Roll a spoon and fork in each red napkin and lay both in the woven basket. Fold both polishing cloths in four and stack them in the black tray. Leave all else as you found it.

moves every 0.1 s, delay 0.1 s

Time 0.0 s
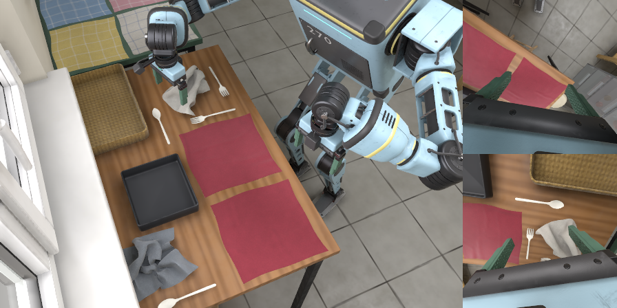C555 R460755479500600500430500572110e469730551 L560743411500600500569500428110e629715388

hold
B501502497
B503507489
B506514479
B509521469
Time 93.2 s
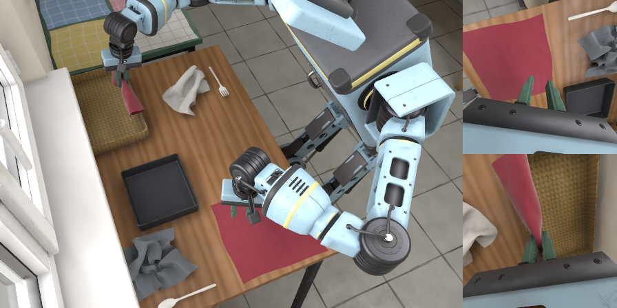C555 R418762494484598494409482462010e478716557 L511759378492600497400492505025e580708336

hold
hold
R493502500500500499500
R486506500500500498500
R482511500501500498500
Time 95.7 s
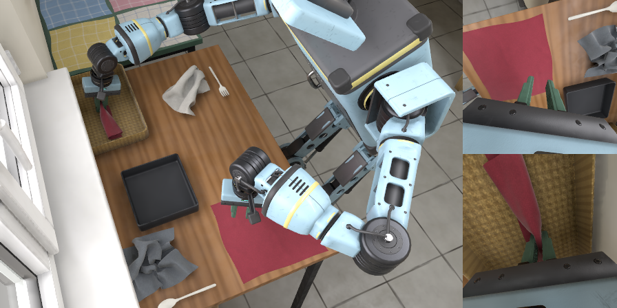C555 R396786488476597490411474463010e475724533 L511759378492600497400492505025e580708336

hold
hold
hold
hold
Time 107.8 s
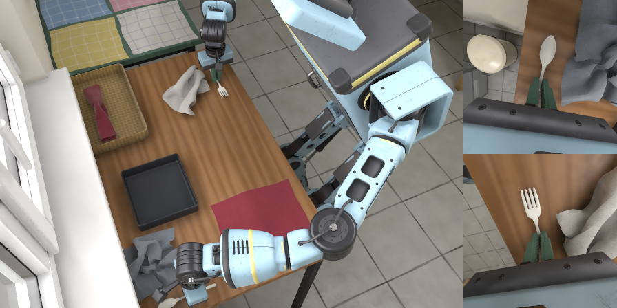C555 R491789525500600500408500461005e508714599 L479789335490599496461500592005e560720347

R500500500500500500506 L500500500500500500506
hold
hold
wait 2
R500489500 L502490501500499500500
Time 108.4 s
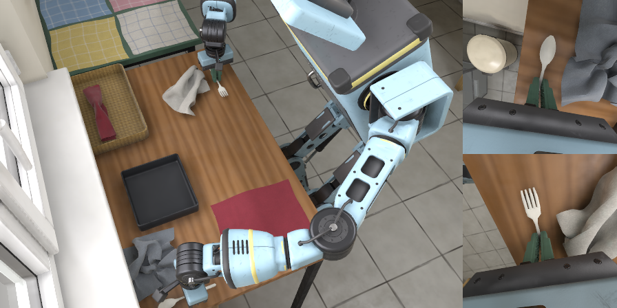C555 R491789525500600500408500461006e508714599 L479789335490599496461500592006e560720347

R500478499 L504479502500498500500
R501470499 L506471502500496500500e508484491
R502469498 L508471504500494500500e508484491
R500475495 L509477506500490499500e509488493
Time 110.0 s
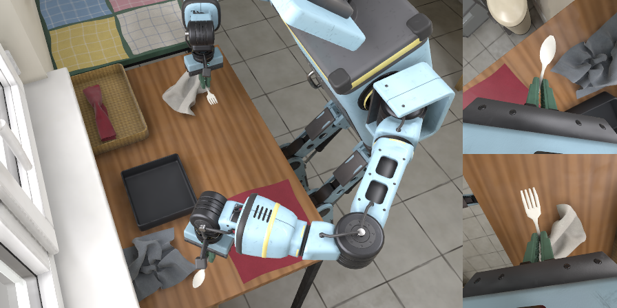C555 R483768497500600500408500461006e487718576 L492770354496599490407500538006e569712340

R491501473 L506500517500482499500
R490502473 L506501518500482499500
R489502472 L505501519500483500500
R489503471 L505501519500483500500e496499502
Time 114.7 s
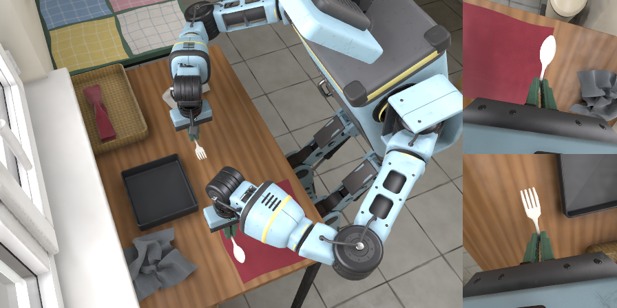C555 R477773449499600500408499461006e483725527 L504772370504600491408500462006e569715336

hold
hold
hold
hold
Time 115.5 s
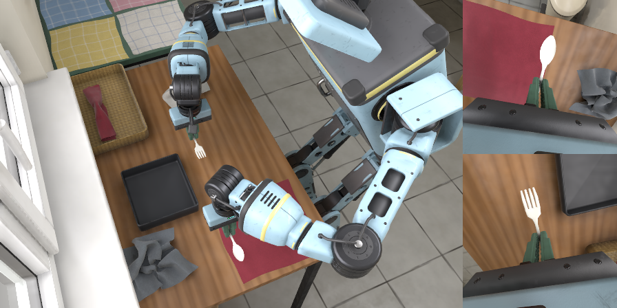C555 R476773450500600500408499461006e483725528 L504772371504599491408500462006e568715336

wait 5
B500499500
B501496500
B502495500
B501495500
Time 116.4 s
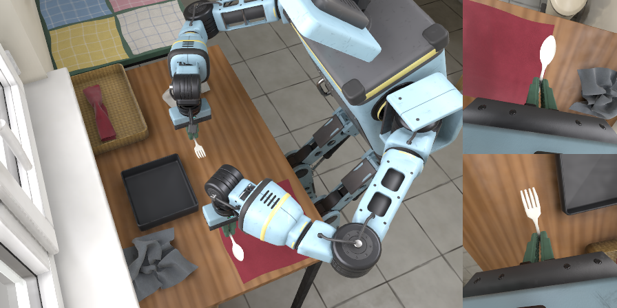C555 R476773451499600500408499461006e482725528 L504772371504599491408500462006e568715337

B499501500
B491504500
B477505500
B463504500
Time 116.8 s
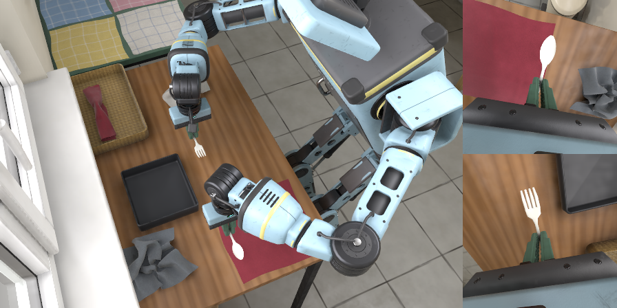C555 R477773451500600500408500461006e483725529 L505772372504599491408501462006e569715337

B459504500
B466503500
B482502500
B496503500
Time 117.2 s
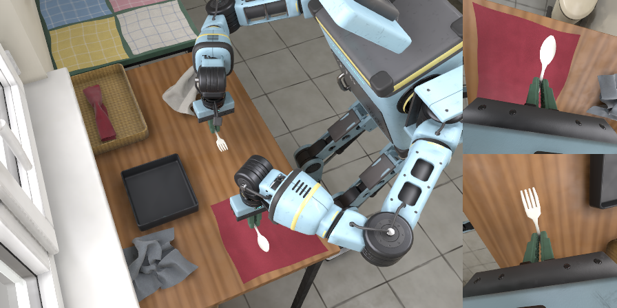C555 R494772456499600499408499461006e498725534 L521771377503599490408499462006e584715342

B503506500
B503512500
B501517500
B499522500
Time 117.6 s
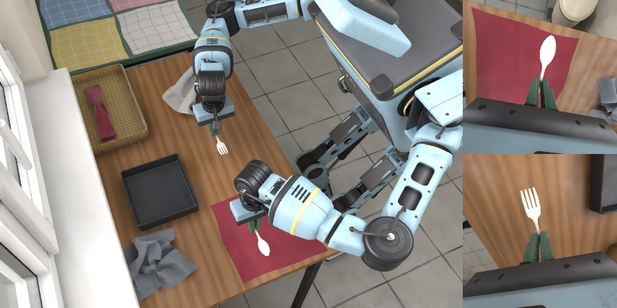C555 R493773453500600500408500462006e500725531 L521772374504599490408500462006e585715340

B499526500
B499531500
B500533500
B500535500
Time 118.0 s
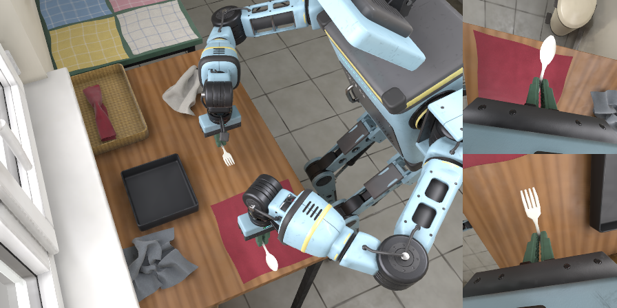C555 R498773442500600500408500461006e504725521 L526772363504599490408500462006e590715330

B500536500
B500537500
B500536500
B500535500
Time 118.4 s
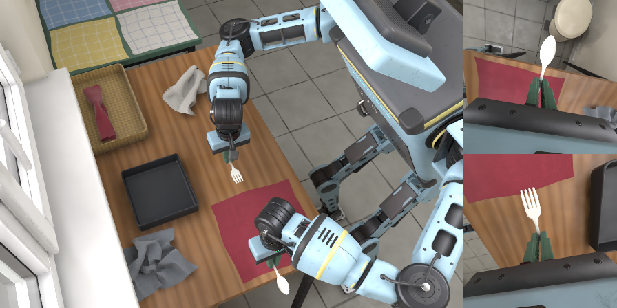C555 R504773427500600500408499461006e510725507 L532772348504599491408500462006e596715315

B500533500
B500531500
B500528500
B500523500
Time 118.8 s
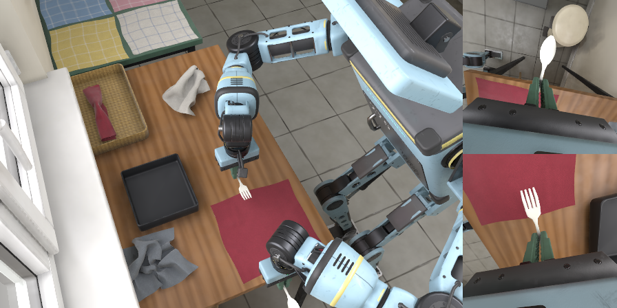C555 R510773414500600500408499461006e516725494 L538772335504599491408500462006e601715302

B500518500
B500513500
B500509500
hold
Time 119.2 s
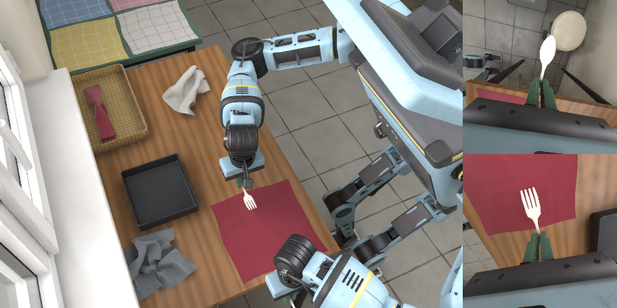C555 R513773408499600500408499461006e519725486 L540772328504599491408500462006e605715294

hold
hold
hold
hold
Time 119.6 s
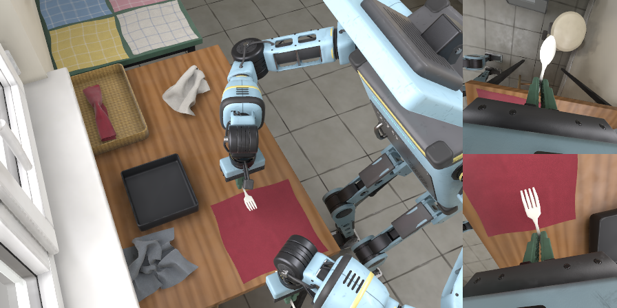C555 R513773407500600500408499461006e519725485 L540772328504599491408500462006e605715293

R500500497
R502503486
R503506471
R505510457
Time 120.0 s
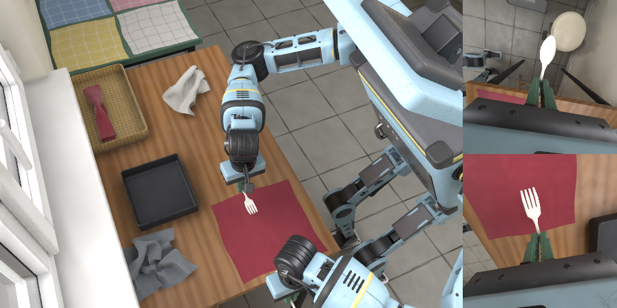C555 R513774403500600500408500461006e519726483 L541772328504599491408500462006e605715293

R505512450500500500500
R505514456
R503514468
R502514480
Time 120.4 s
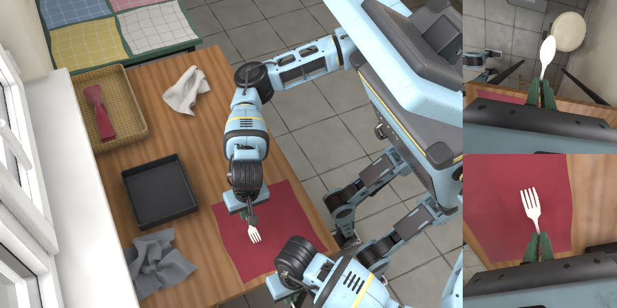C555 R516779384500600500408500461006e521728464 L541772328504599491408500462006e605715293

R501514488
R500514493
R500513495
R500511497
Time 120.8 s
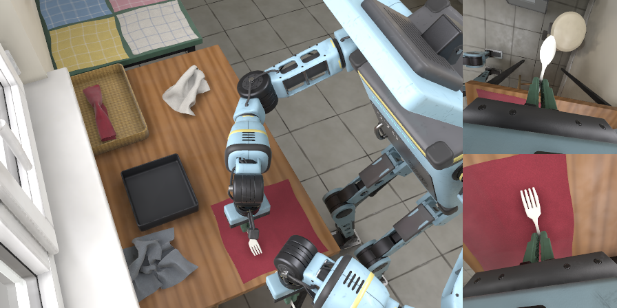C555 R516785380500600500408500461006e524730458 L541772328504599491408500462006e605715293

R500509498
R500505500
hold
hold
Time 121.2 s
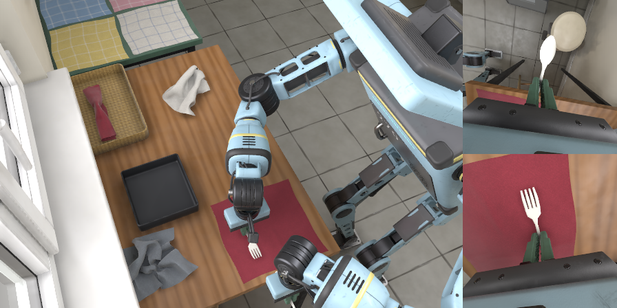C555 R516788379500600500408499461006e525732457 L541772328504599491408500462006e605715293

hold
R500500500500500499516
hold
hold
hold
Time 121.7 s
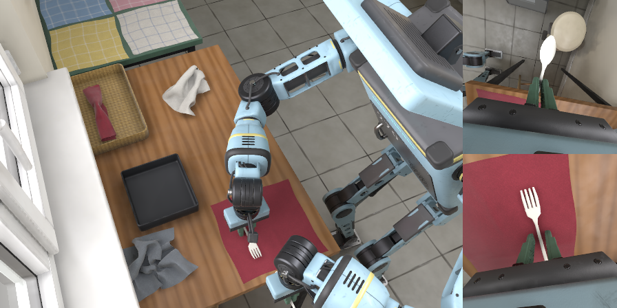C555 R516788379500600500408500461022e525732457 L541772328504599491408500462006e605715293

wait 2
R500493500 L500500501
R499486501e496490501 L499500502
R497482503 L497500505
R496482506 L495501508
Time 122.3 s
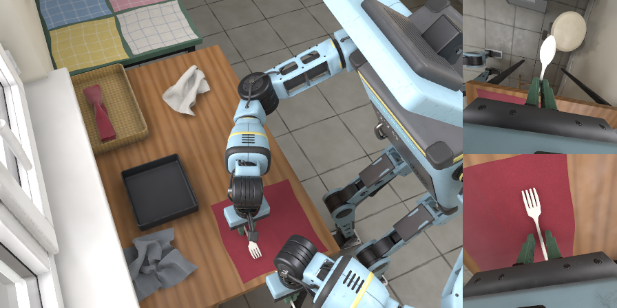C555 R516785379500600500408500461022e524730457 L540772328504599491408500462006e605715293

R490486513 L492502517
R482492521 L488502525
R474495530 L482502536
R470496535 L479503543
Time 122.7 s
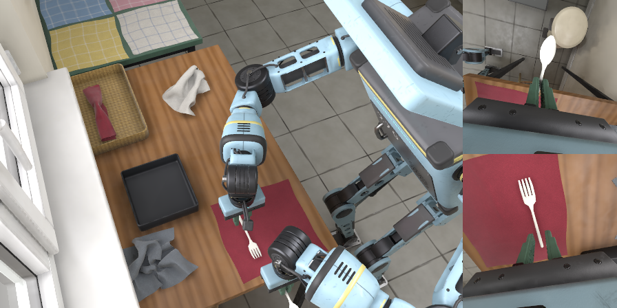C555 R512779384500600500408500461022e522727462 L537772335504599491408500461006e599716297

R469497536500500501500 L477505547
R471498532 L477505548e467502536
R477499524 L477506547e469501538
R483500516 L478508544
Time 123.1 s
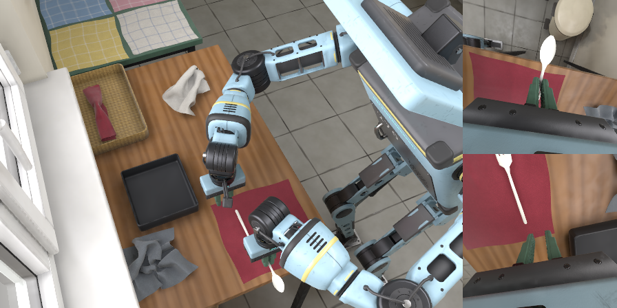C555 R499778399500600500408500461022e520726475 L527774355505599491408501461006e585718311

R488500511 L480511542
R490500509 L482512538
R493500506 L487512527
R496500503 L493511514
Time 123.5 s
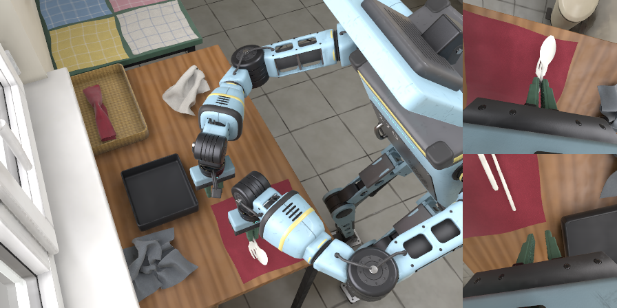C555 R493778404500600500408500461022e519725478 L519778373505599491408501461006e575721328

R498499500 L498509505
L499507502
hold
hold
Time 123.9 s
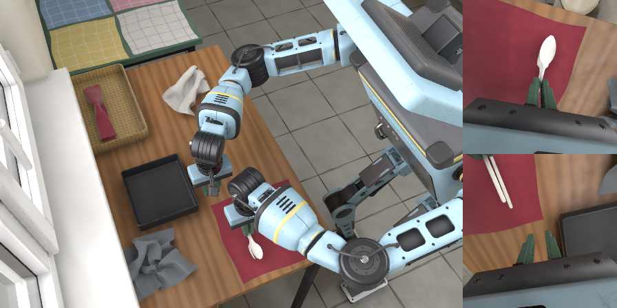C555 R492778405500600500408500461022e519725479 L517782377504599491408500462006e574723332

hold
hold
L501504500
L501508501
L500510501
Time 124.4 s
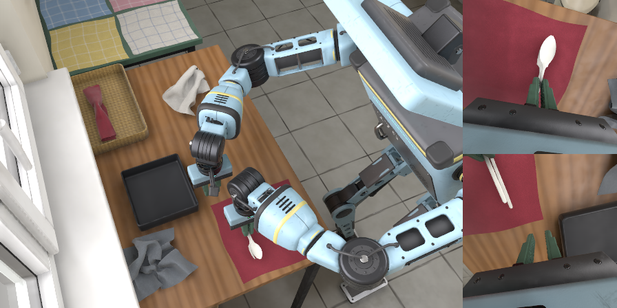C555 R492778405500600500408500461022e519725479 L517783377504600491408500462006e574723332

L500509501
L500506501
hold
hold
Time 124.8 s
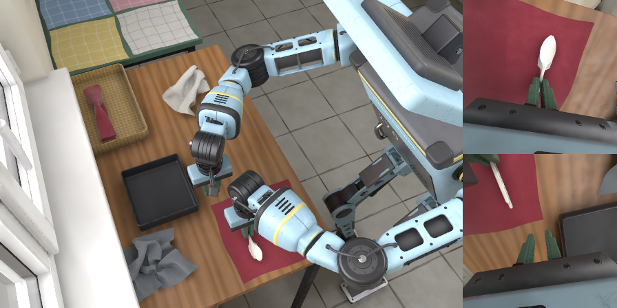C555 R492778405500600500408500461022e519725479 L517787377504599491408500462006e574725333

hold
L500500500500500500515
hold
hold
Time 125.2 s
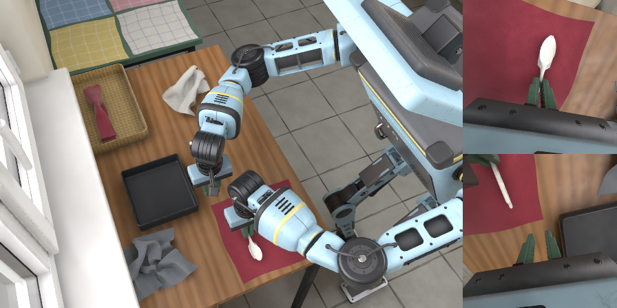C555 R492778405500600500408500461022e519725479 L517787378504599491408500462011e574725333

hold
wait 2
L500494500
L501487499
R501500498 L500484497
